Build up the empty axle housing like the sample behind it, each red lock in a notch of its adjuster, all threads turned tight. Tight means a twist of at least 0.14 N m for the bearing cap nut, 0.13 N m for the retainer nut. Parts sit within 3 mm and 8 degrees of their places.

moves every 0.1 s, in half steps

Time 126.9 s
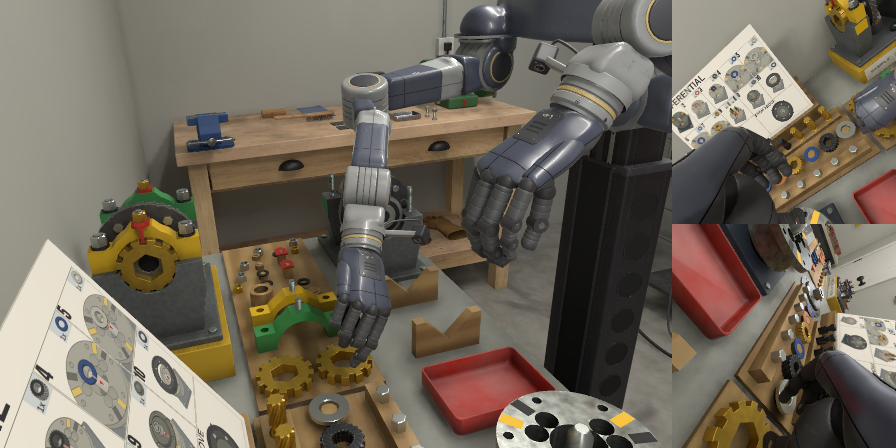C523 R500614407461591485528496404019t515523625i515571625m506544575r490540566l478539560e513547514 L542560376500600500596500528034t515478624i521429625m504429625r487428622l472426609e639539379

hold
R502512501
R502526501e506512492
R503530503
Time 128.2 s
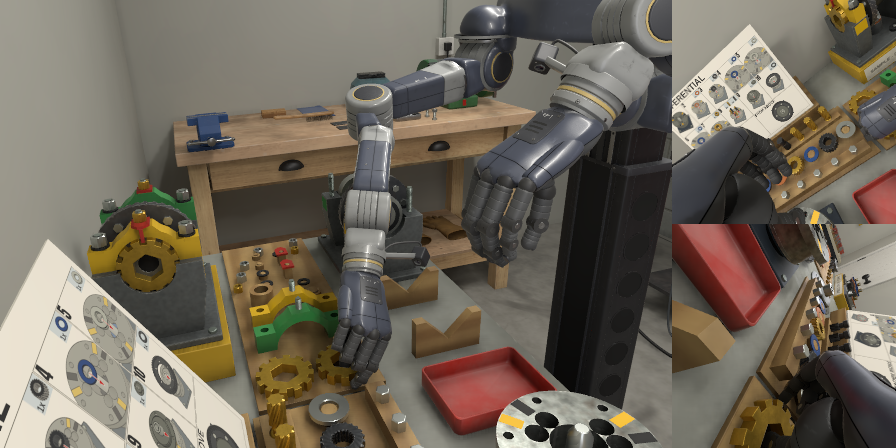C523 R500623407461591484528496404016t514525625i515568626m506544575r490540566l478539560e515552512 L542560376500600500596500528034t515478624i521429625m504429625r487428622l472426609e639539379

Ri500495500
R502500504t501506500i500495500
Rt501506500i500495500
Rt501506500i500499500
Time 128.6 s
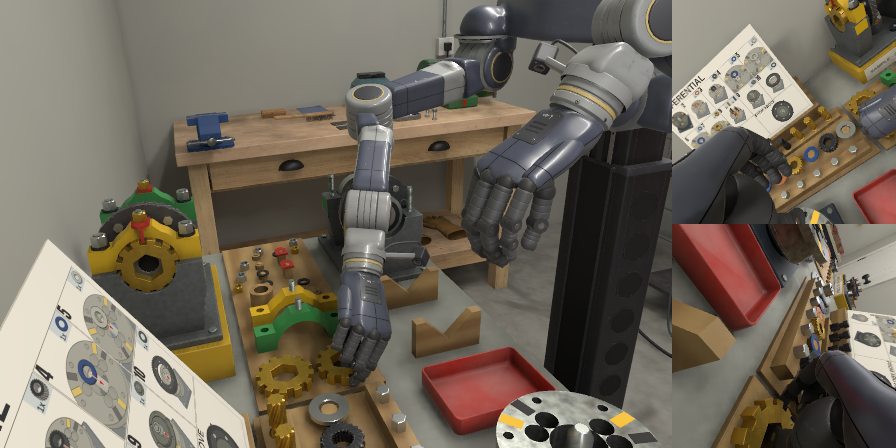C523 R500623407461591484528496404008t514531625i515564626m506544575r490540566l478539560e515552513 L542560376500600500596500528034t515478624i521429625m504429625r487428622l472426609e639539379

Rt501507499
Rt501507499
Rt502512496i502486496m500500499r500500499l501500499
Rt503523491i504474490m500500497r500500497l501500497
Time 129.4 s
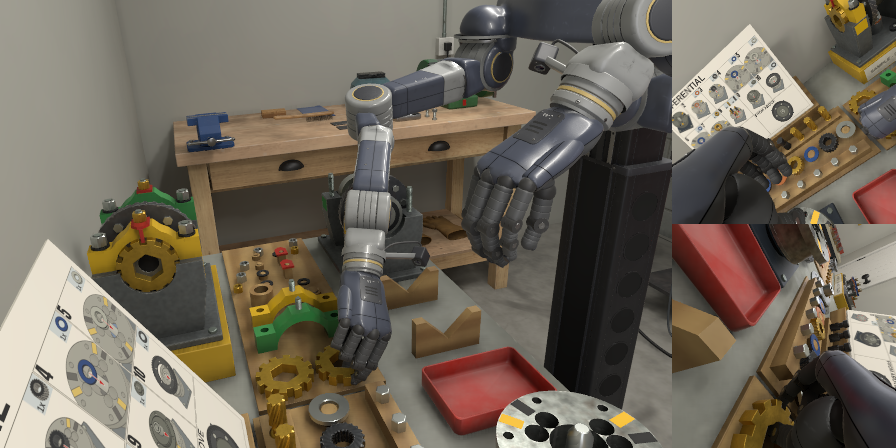C523 R500623407461591484528496404003t515534624i518560625m506544570r490540562l479539556e515552513 L542560376500600500596500528034t515478624i521429625m504429625r487428622l472426609e639539379

Rt503521492i501481493m500500497r500500497l500500498
Rt503520493i501483494m500500497r500500497l500500498
Rt503515495i501487496m500500497l500500498
Rm500500497r500501497l500501498
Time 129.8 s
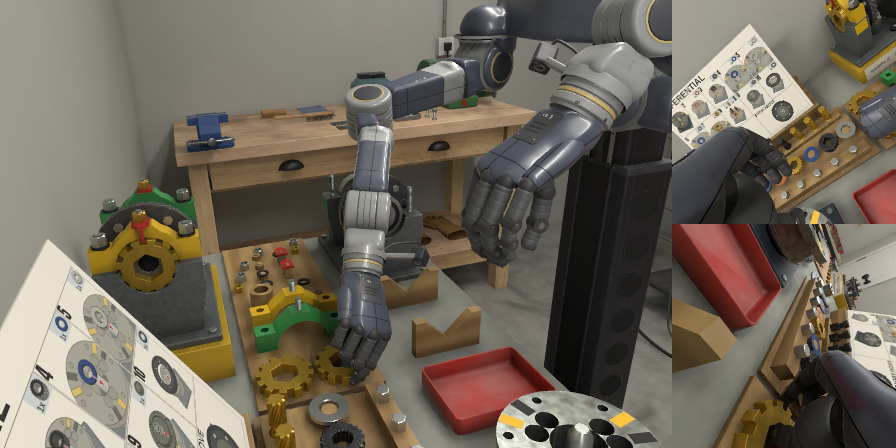C523 R500624407461591484528496404003t513534624i516560625m507544566r490540559l479539553e515552513 L542560376500600500596500528034t515478624i521429625m504429625r487428622l472426609e639539379

Rt504515495m500500497
Rl500501499
R502494501m500501498r499501499l500501499
hold
R502492501
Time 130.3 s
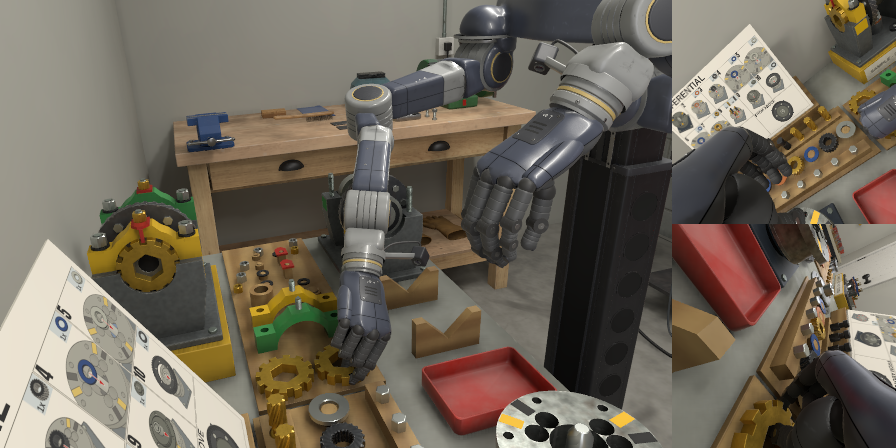C523 R500623407461591485528496404004t514534624i516560625m507545563r490541556l478541551e515552513 L541560376500600500596500528034t515478624i521429625m504429625r487428622l472426609e639539379

Ri502488496r500502499l500501499
R502494504t504519493i502485494
R502494504t504522492i503482493
R502494504499500502500t505525490i504479491
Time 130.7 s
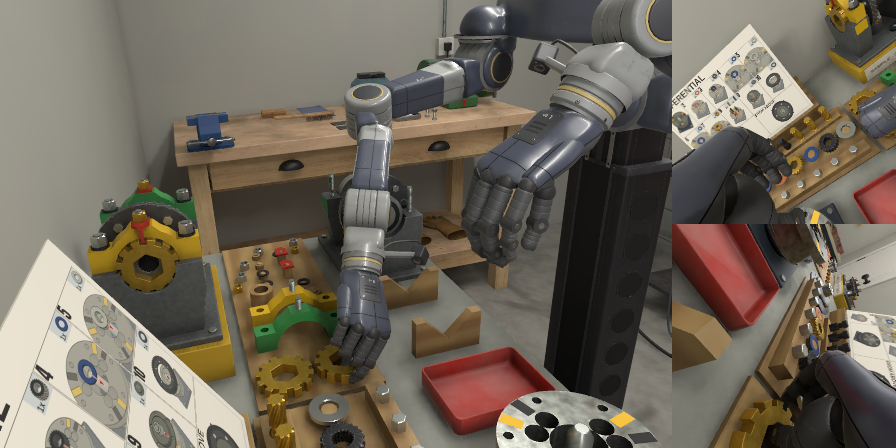C523 R500623407461591484528496404004t514534624i516560625m507545563r490543556l478542550e515552513 L541560376500600500596500528034t515478624i521429625m504429625r487428622l472426609e639539379

Rt505528488i505476489
R503494503t505531486i505473487
Rt505532485i506472487
R503494503
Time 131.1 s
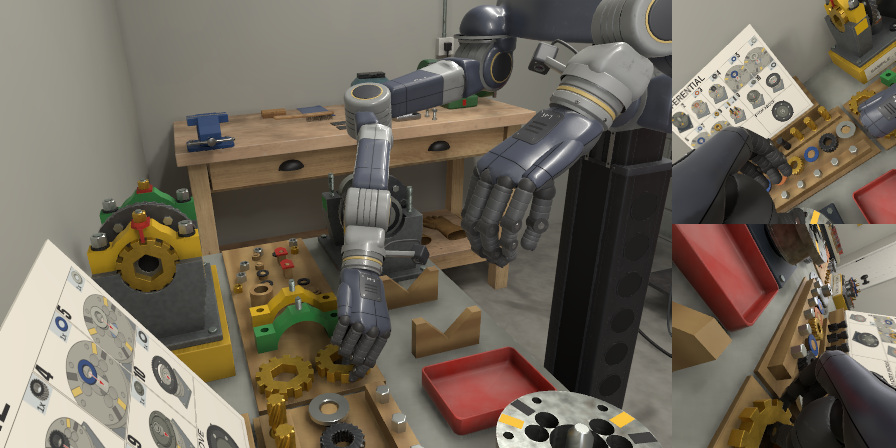C523 R500622407461590484528495404003t515534624i516560625m507545563r490543556l478542550e515551513 L541560376500600500596500528034t515478624i521429625m504429625r487428622l472426609e639539379

R503492503
hold
hold
hold
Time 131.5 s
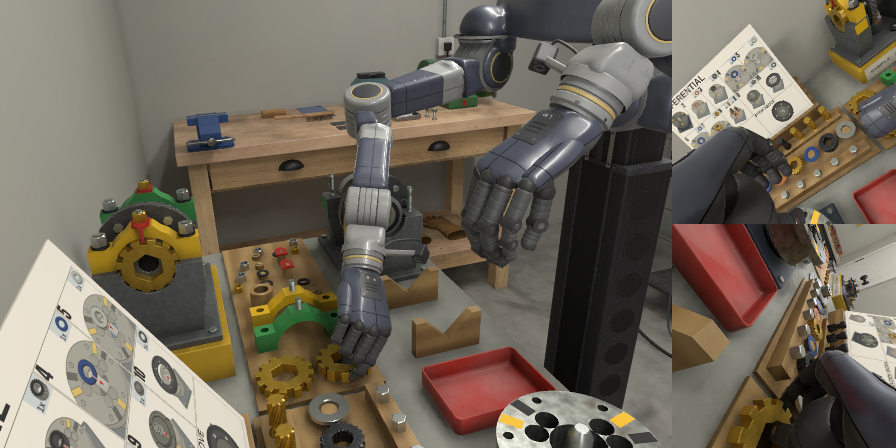C523 R500622407461590484528495404003t516534624i516560625m507545563r490543556l478542550e514551513 L541560376500600500596500528034t515478624i521429625m504429625r487428622l472426609e639539379

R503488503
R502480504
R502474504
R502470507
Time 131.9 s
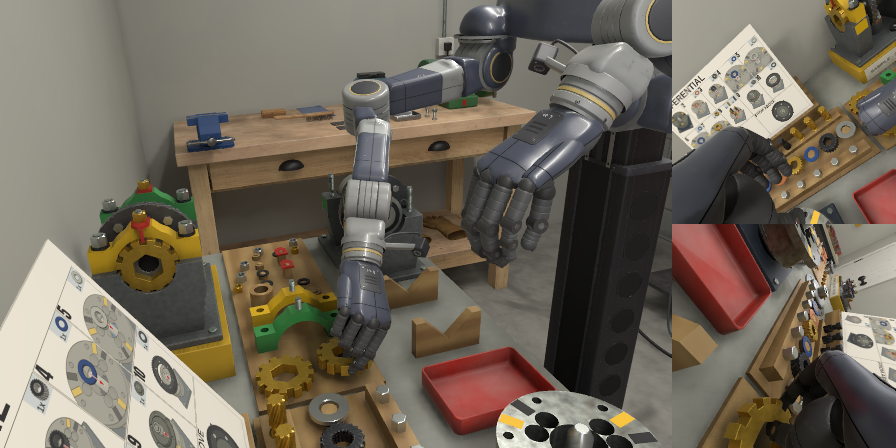C523 R500619407460590484528495404003t517534624i516560625m507545563r490543556l478542550e514550514 L541560376500600500596500528034t515478624i521429625m504429625r487428622l472426609e639539379

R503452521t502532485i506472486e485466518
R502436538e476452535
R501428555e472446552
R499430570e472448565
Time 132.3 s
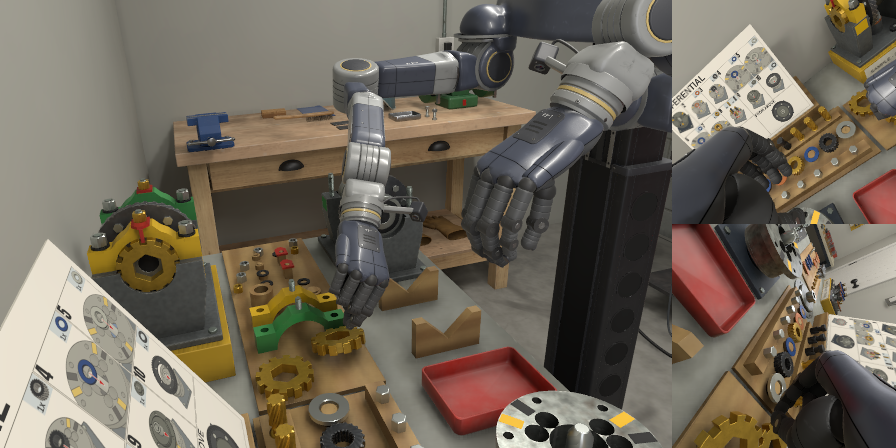C523 R500607413460590483528495404000t517544621i517552622m507545562r490543556l478542550e509540522 L541560376500600500596500528034t515478624i521429625m504429625r487428622l472426609e639539379

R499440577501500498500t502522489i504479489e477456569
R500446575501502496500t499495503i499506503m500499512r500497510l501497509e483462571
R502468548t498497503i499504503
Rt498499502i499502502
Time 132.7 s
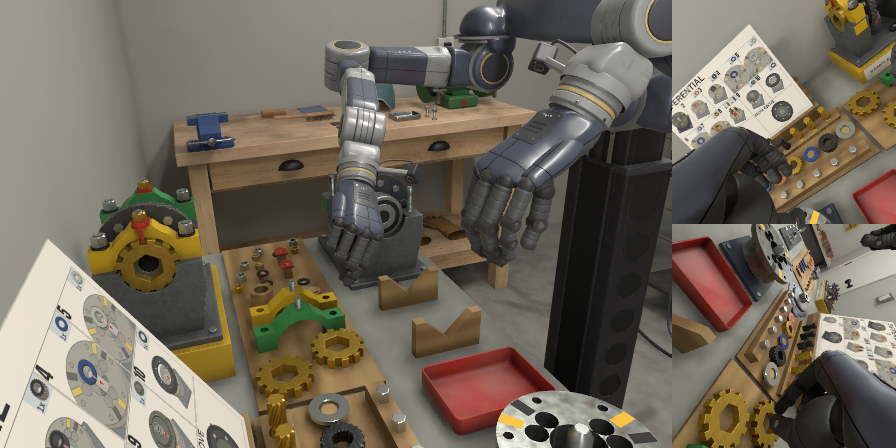C523 R500596428462591484527494404000t515541624i516557625m507544573r490540565l479539558e505532536 L541560376500600500596500528034t515478624i521429625m504429625r487428622l472426609e639539379

Rt499502501i500497501r500500503
R502500501500500500500t500499500i500498500
R500508497500504500500t500487500i499509499
R496522489500510500500t501484500i499516500
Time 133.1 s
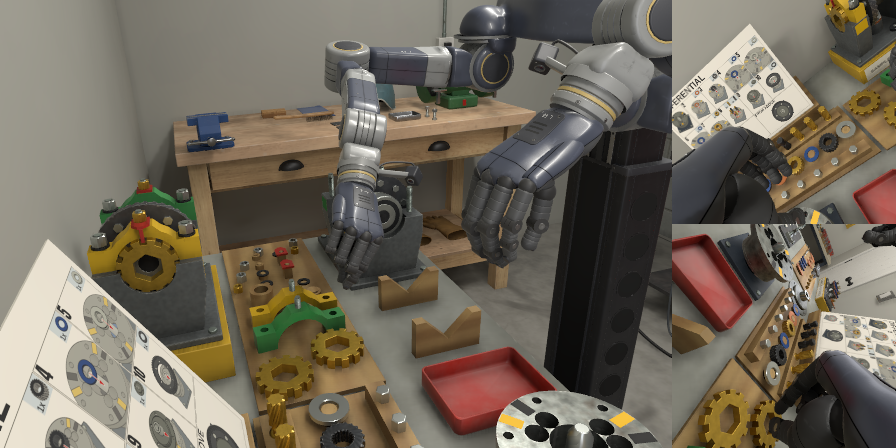C523 R499597427461591485525495403002t515535625i516560625m507544574r490540566l479539559e505532535 L542560376500600500596500528034t515478624i521429625m504429625r487428622l472426609e639539379

R494538476499516502500t500485500i499514500
R491552467500520503500
R491556464502522501500
R491554467500522500500e519532446
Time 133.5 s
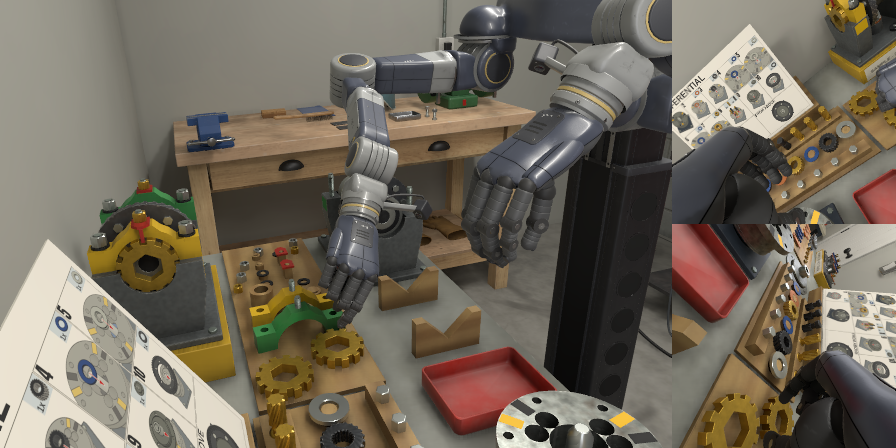C523 R497607420459591491512495401018t515524624i515570625m507544574r490540566l479539559e508538525 L541560376500600500596500528034t515478624i521429625m504429625r487428622l472426609e639539379

R492542475499518502500e517524457
R496528483499512502500
R498516493
R500504500499502502500
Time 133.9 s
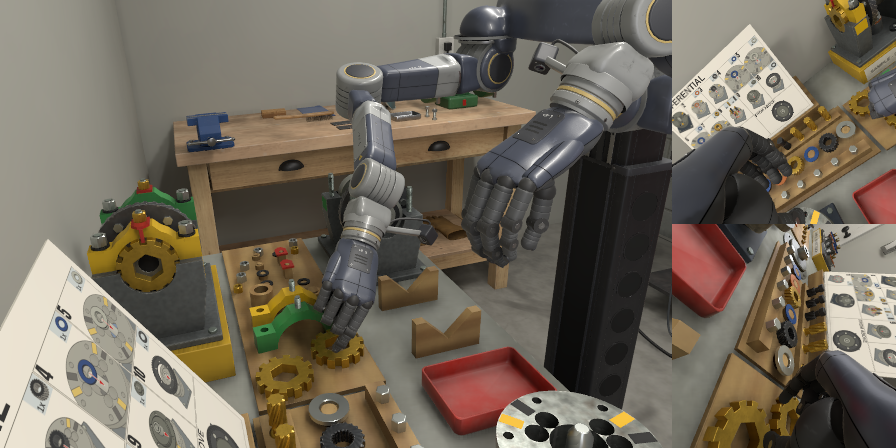C523 R495614416458591495503495400019t515523624i515570625m507544574r490540566l479539559e510542519 L542560376500600500596500528034t515478624i521429625m504429625r487428622l472426609e639539379

hold
R503498503
hold
R502508501
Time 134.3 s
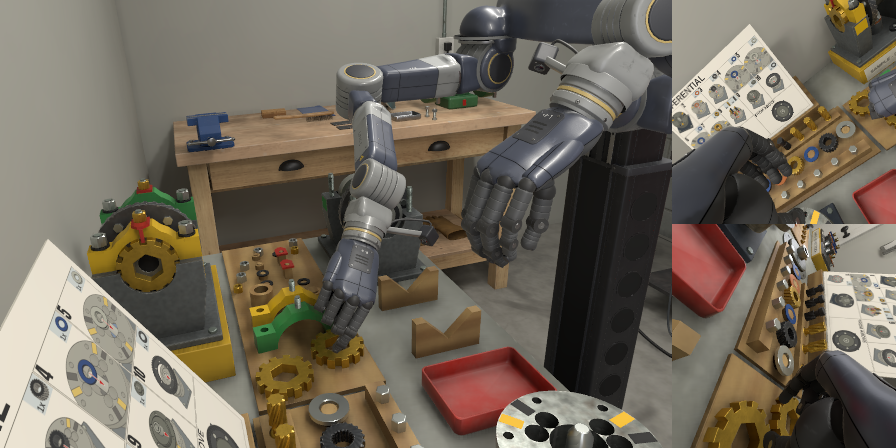C523 R496615416458590494502495400019t515523624i515570625m507544574r490540566l479539559e510542519 L542560376500600500596500528034t515478624i521429625m504429625r487428622l472426609e639539379

R502520501
R503528503
R502528504
R502528504
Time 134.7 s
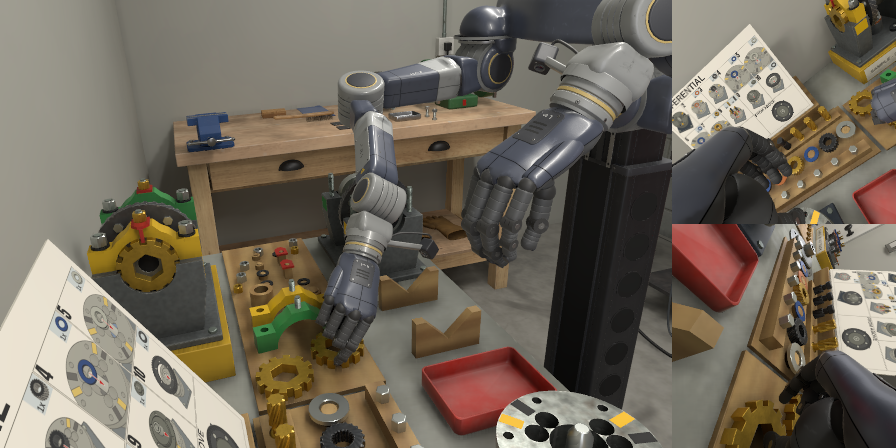C523 R496621416458590495502495400019t515523624i515570625m507544574r490540566l479539559e511546518 L541560376500600500596500528034t515478624i521429625m504429625r487428622l472426609e639539379

R500524503500500500500
R500516503
hold
Rt501500500
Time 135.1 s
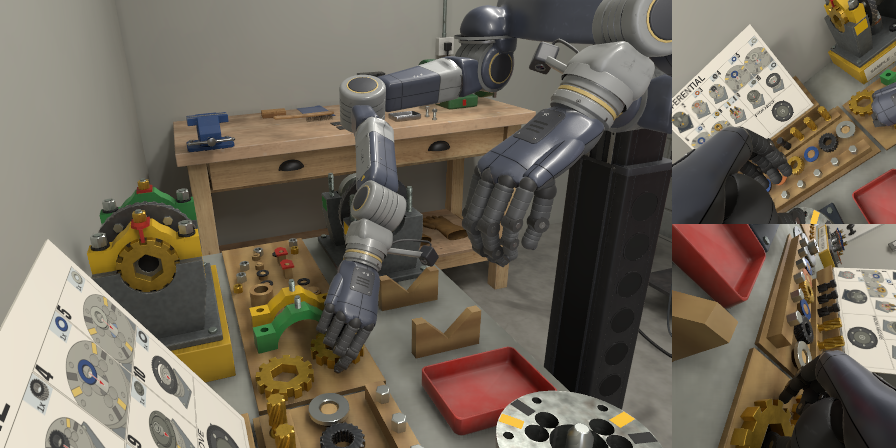C523 R496623416458590495502495400019t514523624i515570625m507544574r490540566l479539559e512548517 L542560376500600500596500528034t515478624i521429625m504429625r487428622l472426609e639539379

hold
R500502503t502502500i500498500
Rt502505500i500495500
Ri500495500
Rt501505500i500494500
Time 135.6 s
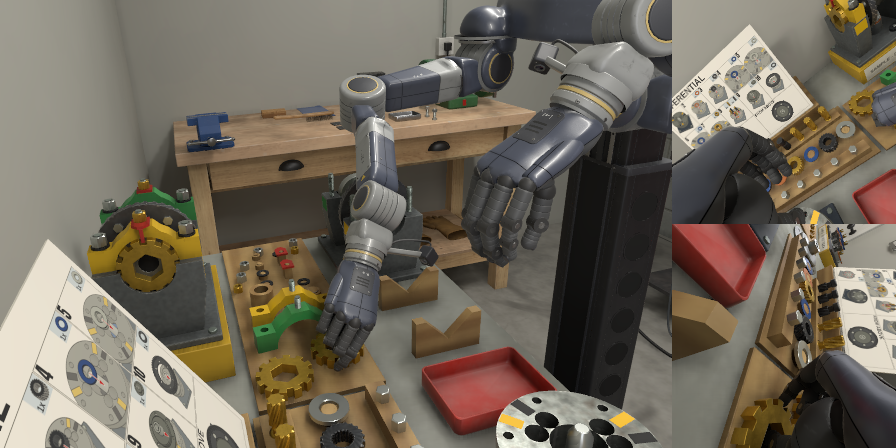C523 R496623416458590495502496400015t514525624i515566626m507544574r490540566l479539559e512548517 L542560376500600500596500528034t515478624i521429625m504429625r487428622l472426609e638539379

Rt501505500i500494500
Rt501505500i500497500
Rt502506500i500500499
Rt502506500
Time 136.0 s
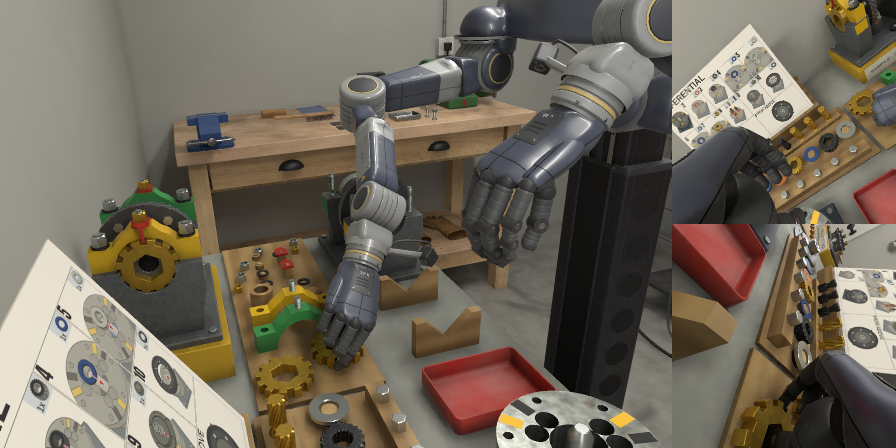C523 R496623416458590495502495400010t513529625i515564625m507544574r490540566l479539559e512548517 L542560376500600500596500528034t515478624i521429625m504429625r487428622l472426609e638539379

Rt502506500
Rt502507499
Rt502507499i500501500
Rt503510497i501493498m500500499r500500499
Rt504521493i503481494m500500497r500500497l500500498
Rt505531486i505471487l501500497
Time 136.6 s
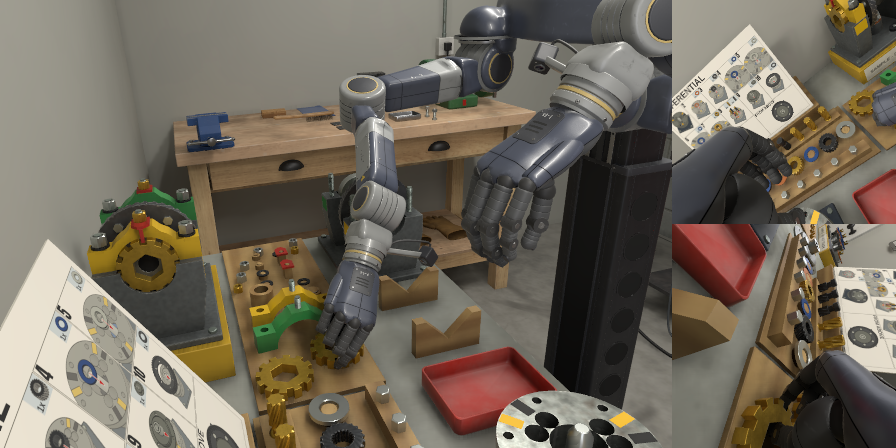C523 R496624416458590495502495400004t513534624i515562625m507544573r490540565l479539559e512548517 L542560376500600500596500528034t515478624i521429625m504429625r487428622l472426609e638539379

Rt505531486i505472487m500500497r500500497
Rm500500497r500500497l501501497
Rm500500497r500500497
Rm500500497r500500497l500500498
Rm500500497r500500497l500500498
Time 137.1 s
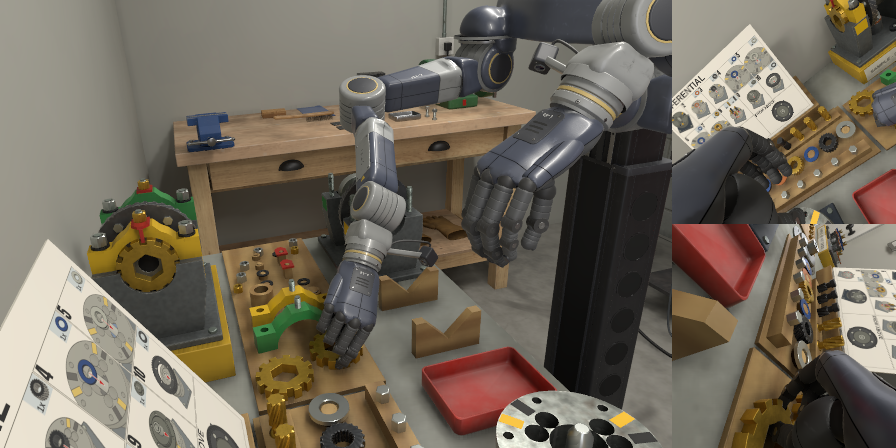C523 R496624416458590494502495400002t514535624i517561624m507544568r490540560l479540554e512549517 L542560376500600500596500528034t515478624i521429625m504429625r487428622l472426609e638539379

hold
R503500503t505530486m500500497r500501498l500501498
R503498503
R503496503m500500497r500501498
R502492504t504525489i502477490m500501498l500501499e500488497
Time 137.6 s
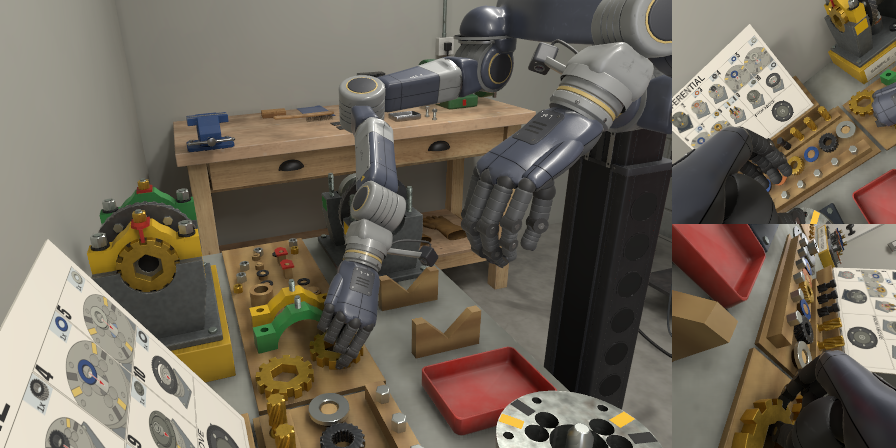C523 R496623416458591494502495400002t514535624i518561624m507544564r490541557l479541552e512548517 L541560376500600500596500528034t515478624i521429625m504429625r487428622l472426609e638539379

R500490503t503517494i501485495m500501498r499501499
R503492503t501515495i495487495l500501499
R506494502t506517494i491483493r500502499
R503488503t507521492i500479491
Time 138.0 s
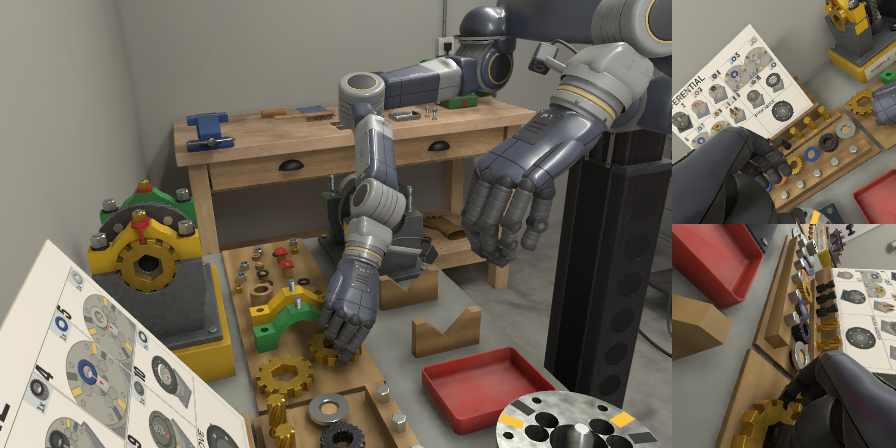C523 R496622416458591495503495400003t513535624i516562625m507545562r490542556l478542551e512547517 L541560376500600500596500528034t515478624i521429625m504429625r487428622l472426609e639539379

R502488501t508525489i503477490
R500488503t507528487i504474488
R500488503t506530486i504473487
R502486504
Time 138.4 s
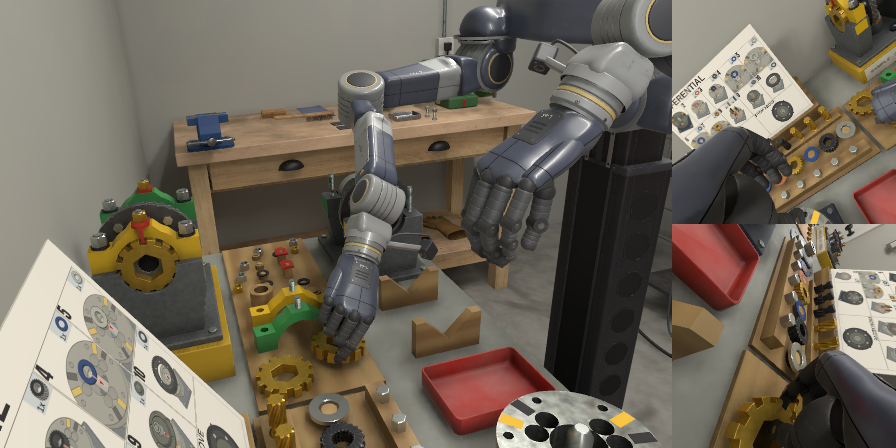C523 R496620416458591495503495400003t517536624i516562625m507545562r490543556l478542551e511546518 L541560376500600500596500528034t515478624i521429625m504429625r487428622l472426609e639539379

R503488503
Rt502529486
hold
R503494503
hold
R503496500t500528487i504472487
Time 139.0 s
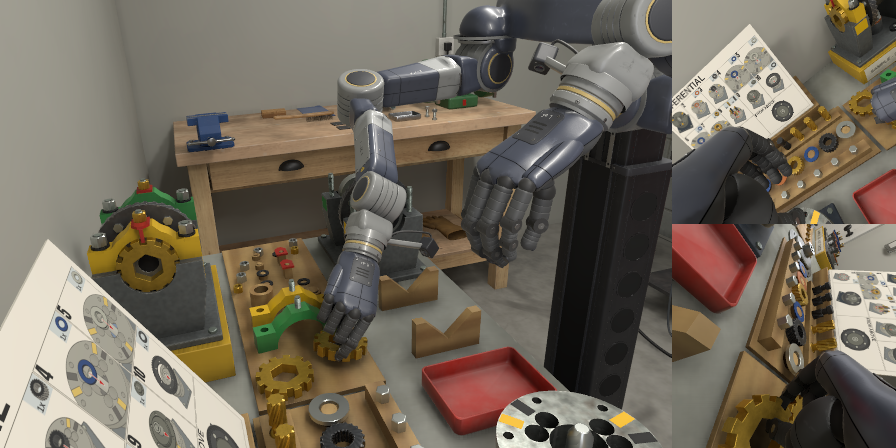C523 R496620416458591494502495400002t518536624i516562625m507545562r490543556l478542551e511545518 L541560376500600500596500528034t515478624i521429625m504429625r487428622l472426609e639539379

R505502494
R506506492
R506508492
R504510495
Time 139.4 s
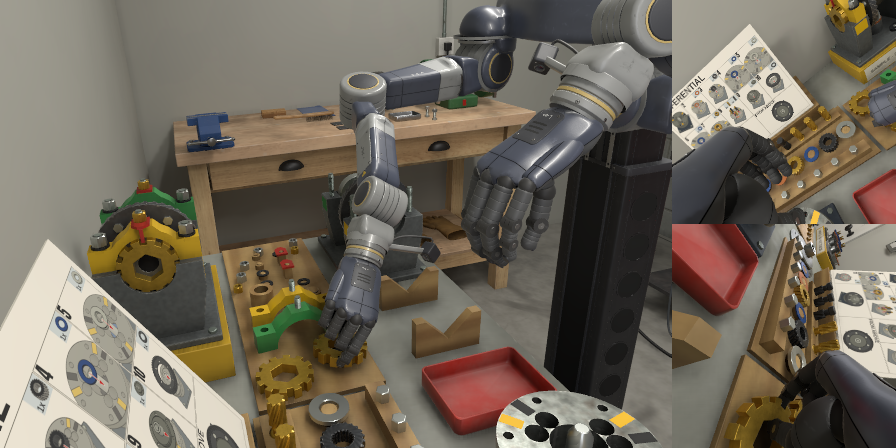C523 R496621414458591494502495400002t516536624i517562625m507545562r490543556l478542551e512547516 L541560376500600500596500528034t515478624i521429625m504429625r487428622l472426609e639539379

R503512500
R503508503
hold
hold
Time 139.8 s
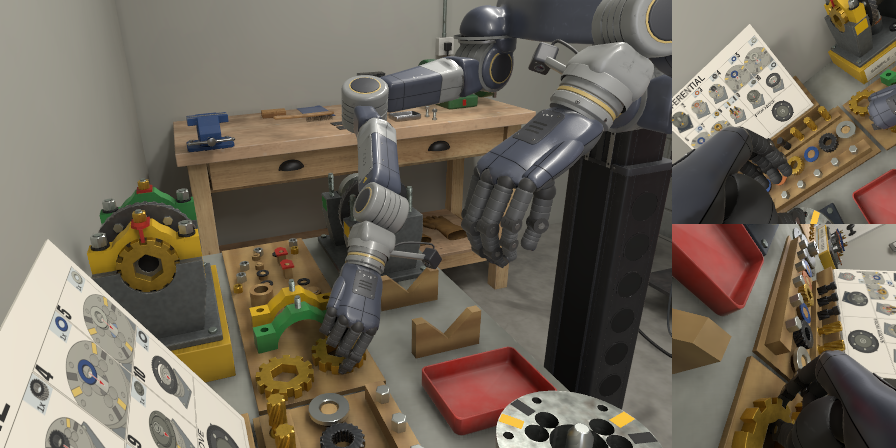C523 R497623413458591495502495400002t514537623i518562625m507545562r490543556l478542551e513548515 L541560376500600500596500528034t515478624i521429625m504429625r487428622l472426609e639539379

R500500503t504524490i503474488
Rt502511496i501488496
Rt501500500i501500500
Rt501498500i502502500
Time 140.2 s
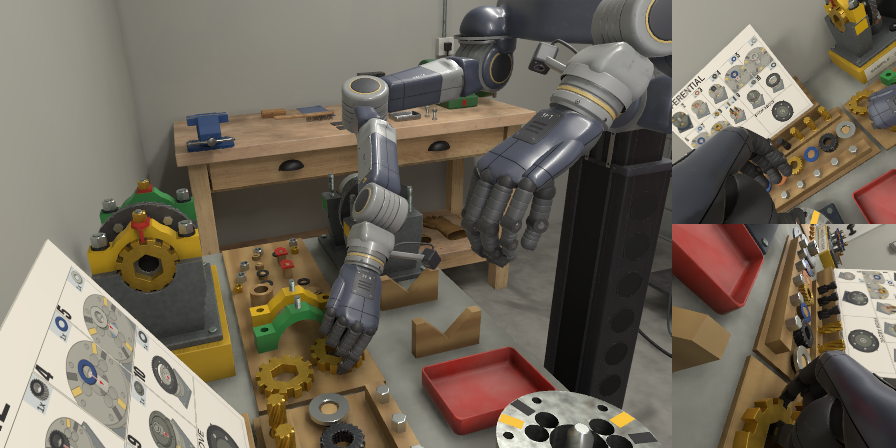C523 R496623413458591495502495400003t513536623i516562625m507545562r490543556l478542551e513548515 L541560376500600500596500528034t515478624i521429625m504429625r487428622l472426609e639539379

Rt501497500i501503500
Rt501497500i501504500
Rt501493500i500506500m500499504r500499502l500499501
Ri498506501m500499506r500498506l501498506
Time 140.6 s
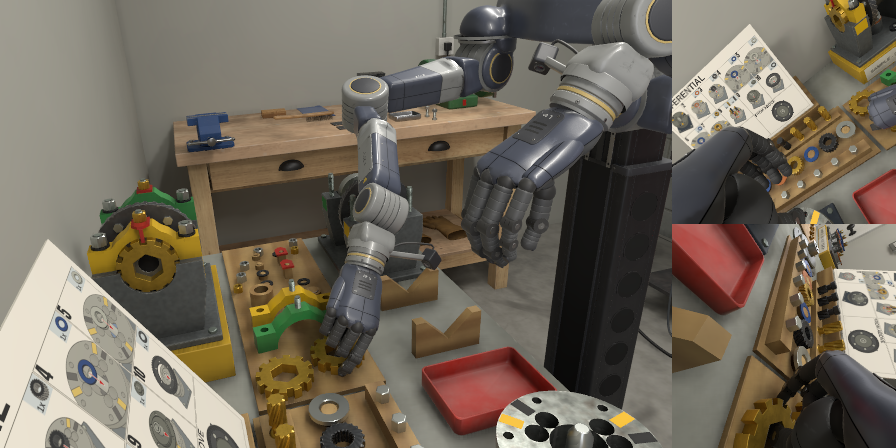C523 R496624413458591495502495400010t514531624i518567625m507545563r490543556l478542551e513548515 L541560376500600500596500528034t515478624i521429625m504429625r487428622l472426609e639539379

Rt501495501i498503501m500500506r500499505l500499504
Rt501497501i498498500m499500506r500499503l500499502
Rm499500505r500500502l501498503
Rt501498501m500500502
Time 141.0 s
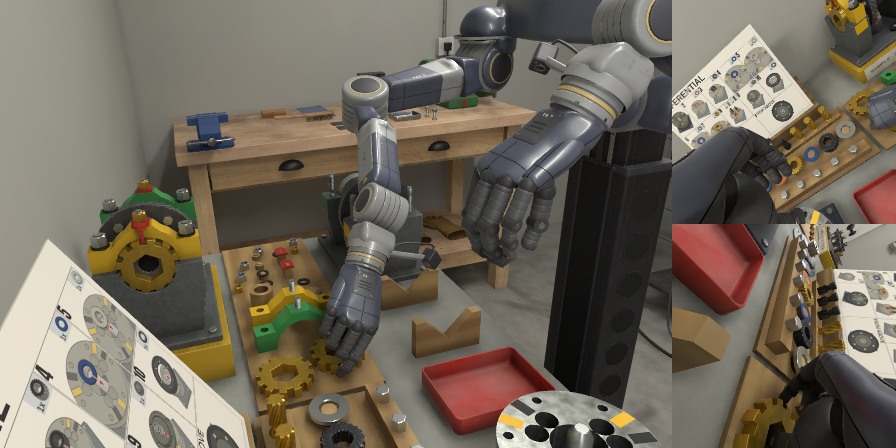C523 R496623413458590495502495400014t514527624i516569626m506544570r490541561l478540555e513548515 L542560376500600500596500528034t515478624i521429625m504429625r487428622l472426609e639539379

Rt502498501m500500502r500500502
Rt502495500i500501500m500500502r499500502l500500501
R500494503t502485500i500509500
R500484503t503474499i500517500r500500502l500501501
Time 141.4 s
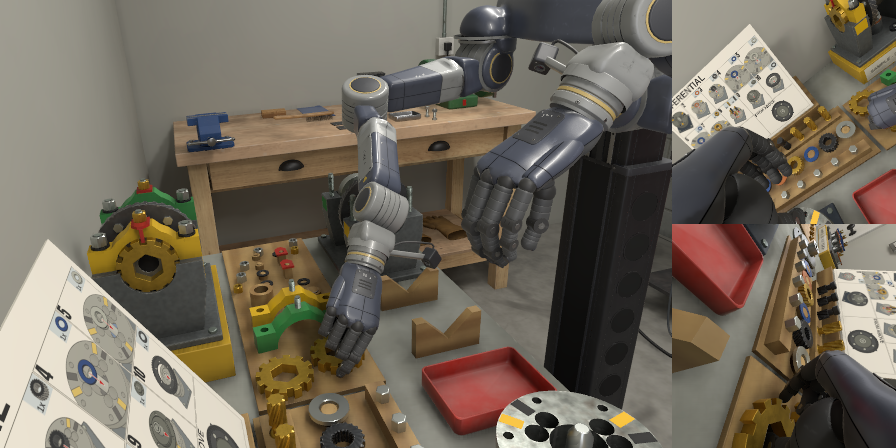C523 R496623413458591495502495400027t516517625i515574626m506544574r490541564l479538558e513548515 L541560376500600500596500528034t515478624i521429625m504429625r487428622l472426609e639539379

R502478501t501471499i500523500
R503476503t499483499l500501501
R505480507500498500500t499489499r500499501e497482500
R505484509e496484505
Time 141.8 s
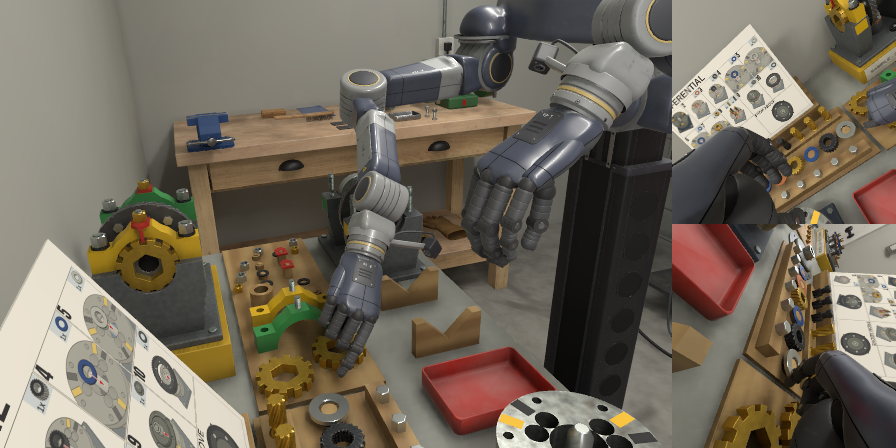C523 R497618414458590495503495400058t515496624i515594626m506544574r490540566l479539559e512545516 L542560376500600500596500528034t515478624i521429625m504429625r487428622l472426609e639539379

R505490509500496500500t500501500
R507496511503496500500t500504501
R508498512503496500500
R510500513500494500500
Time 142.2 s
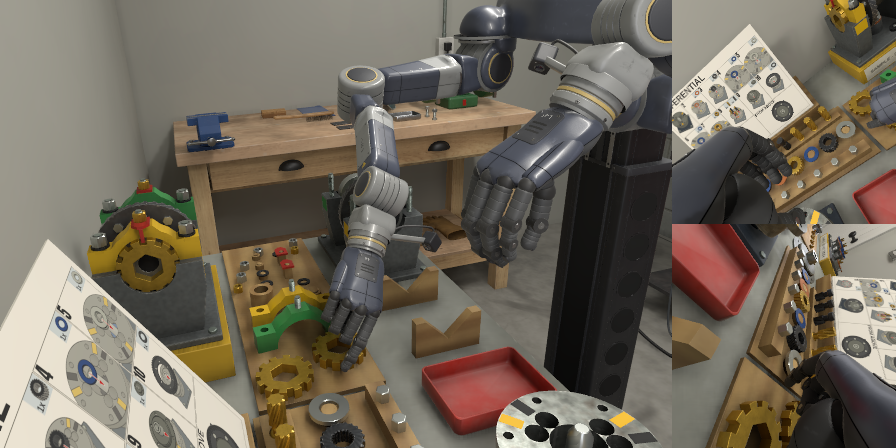C523 R498618415458591494506497400055t515499625i515594626m506544574r490540566l479539560e511544517 L541560376500600500596500528034t515478624i521429625m504429625r487428622l472426609e639539379

R508500512500494500500
R507500514502496501500
R507498514502496501500
R507498514500496500500
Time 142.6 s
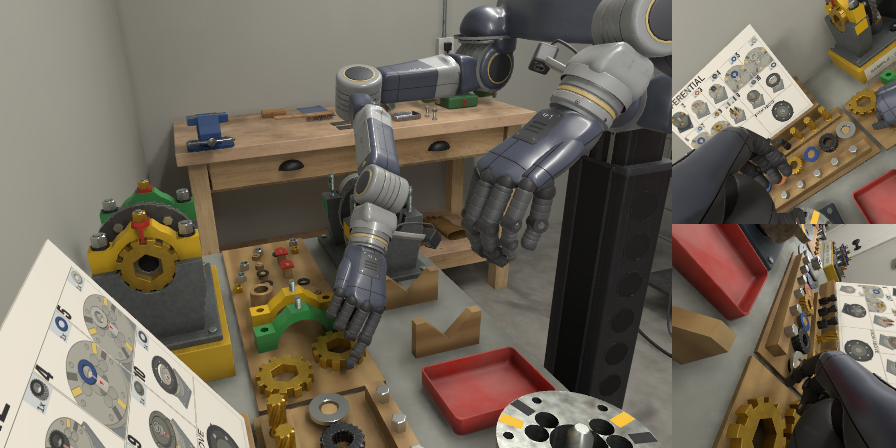C523 R499618418458590494510497400055t515499625i515594626m506544574r490540566l479539560e510543519 L541560376500600500596500528034t515478624i521429625m504429625r487428622l472426609e639539379

R508500512501494498500
R508500512503494500500
R508500512502496501500
R508500512500496500500
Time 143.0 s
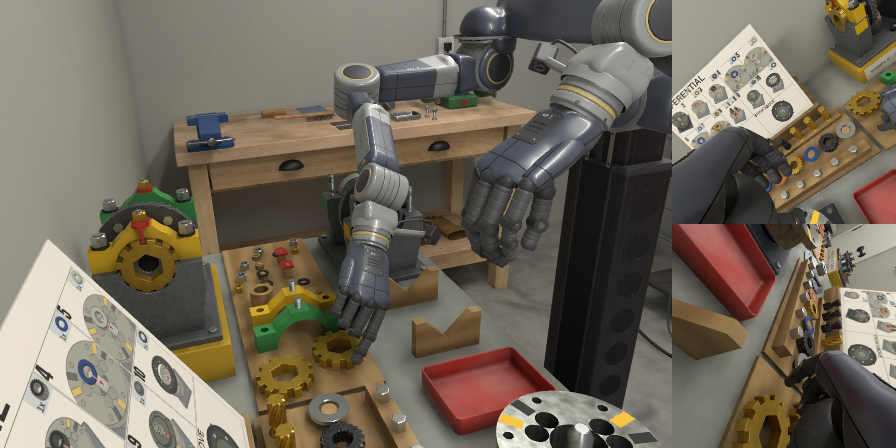C523 R501618420458591493513499401055t515499625i515594626m506544574r490540566l479539560e509543521 L541560376500600500596500528034t515478624i521429625m504429625r487428622l472426609e639539379

R505500509
hold
hold
R503500500500512500500
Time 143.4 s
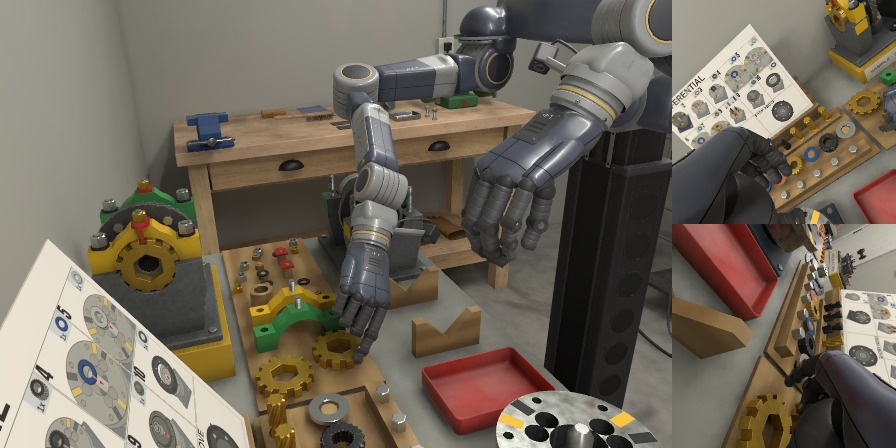C523 R501618420458591493513499401055t515499625i515594626m506544574r490540566l479539560e509543522 L541560376500600500596500528034t515478624i521429625m504429625r487428622l472426609e639539379

R503500500502524501500
R504498498500528500500
R504498498500530500500e512504473
R501500498499532502500
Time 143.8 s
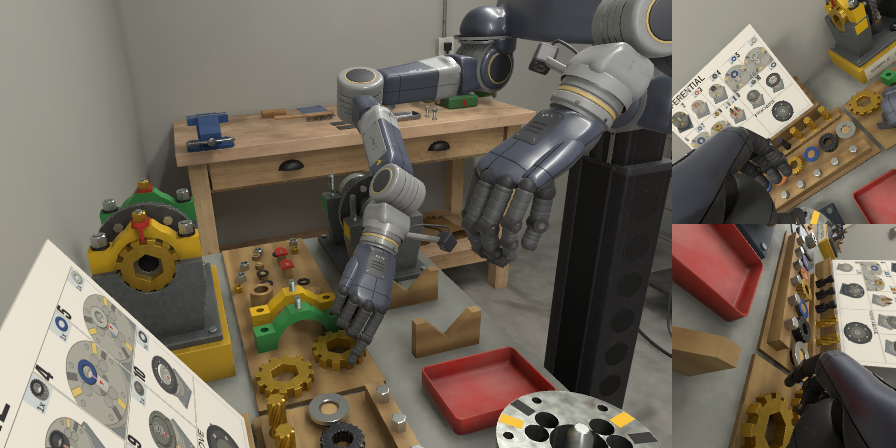C523 R501619420458591503491499400055t515499625i515594626m506544574r490540566l479539560e511544518 L542560376500600500596500528034t515478624i521429625m504429625r487428622l472426609e639539379

R503500497499532502500
R503502497500532500500
R503504500500530500500
R503508500500524500500
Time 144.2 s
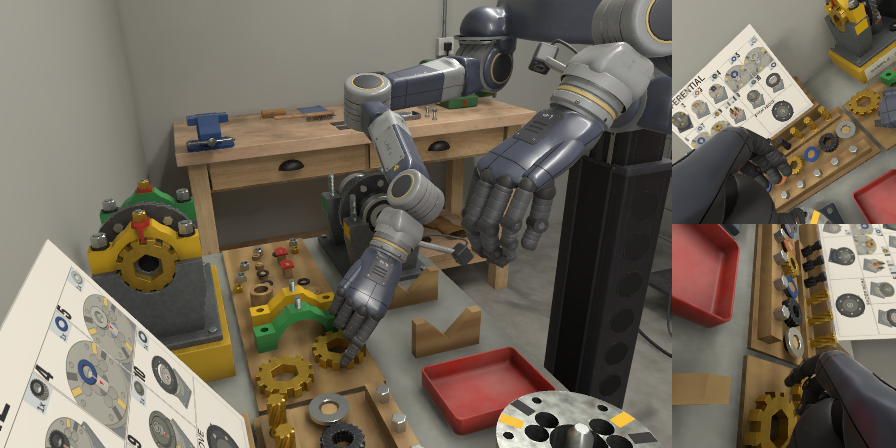C523 R502620419460591512469499405055t515499625i515594626m506544574r490540566l479539560e514546512 L542560376500600500596500528034t515478624i521429625m504429625r487428622l472426609e638539379

R502512501502518501500e516504474
R500518503
R502518501500502500500
R502512501
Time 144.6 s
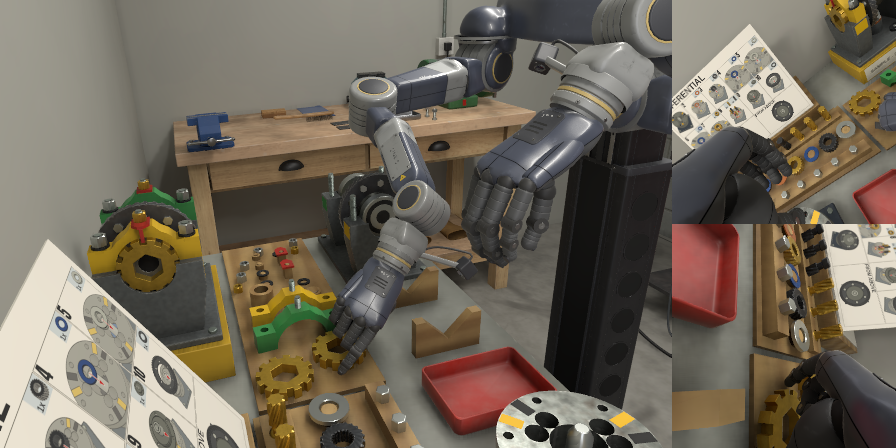C523 R502623419461591515463499407055t515499625i515594626m506544574r490540566l479539560e516548509 L542560376500600500596500528034t515478624i521429625m504429625r487428622l472426609e638539379

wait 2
Rt500503500i500496500
Rt500504500
Ri500495500
Rt500503500i500495500
Rt500503500i500495500
Rt500503500i500495500
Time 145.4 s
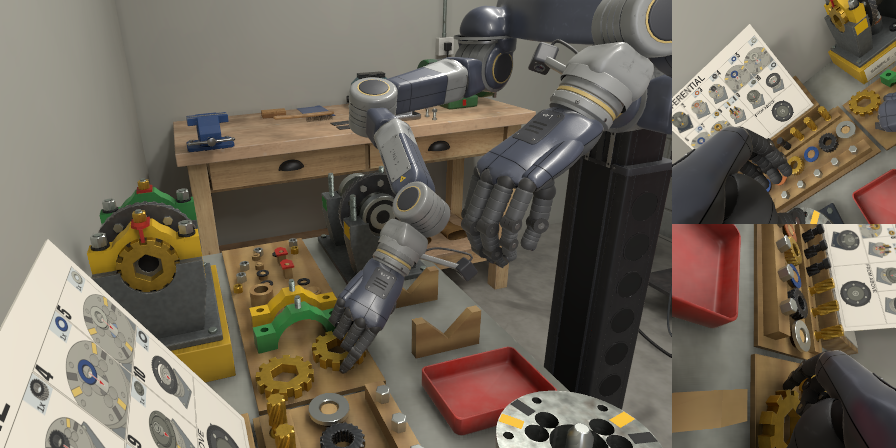C523 R502624419461591515463499407046t515504625i515587625m506544574r490540566l479539560e516549509 L541560376500600500596500528034t515478624i521429625m504429625r487428622l472426609e638539379

Rt500503500i499500500
R502500504t500503500
Rt500499500i500499500
Rt500511500i501486500m500499499r500500498l500500499
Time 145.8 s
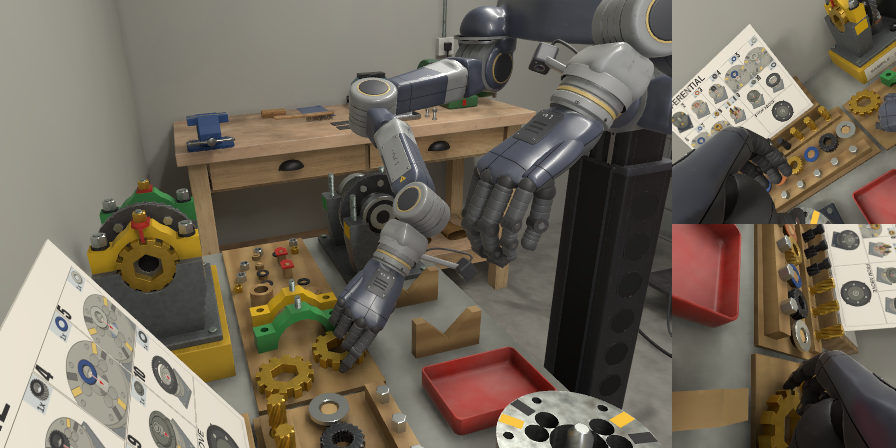C523 R502624419460591515463499407044t515506625i515587625m506544574r490540566l479539560e516549509 L542560376500600500596500528034t515478624i521429625m504429625r487428622l472426609e638539379

Rt501524498i502474497m500500497r500500497l500500497
Rt502533494i503466493m500500497r500500497l501500497
Ri503469493m500500497r500500497
Rt503535493i504467492m500500497r500500497l501501498
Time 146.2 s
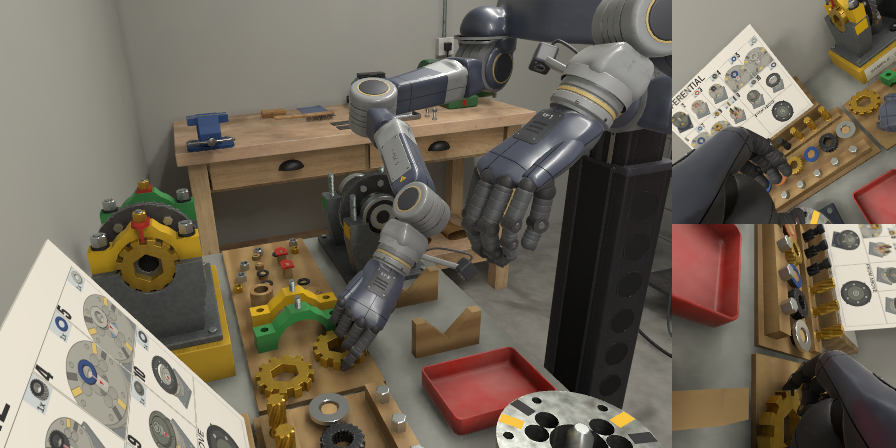C523 R502624419461591515463499407040t515508624i514583626m506544570r490540563l479539557e516549509 L542560376500600500596500528034t515478624i521429625m504429625r487428622l472426609e638539379

Rt502534494m500500497r500500497l501500498
Rm500500497r500500497l500500498
hold
R502498501m500500497r500501497l500500498
hold
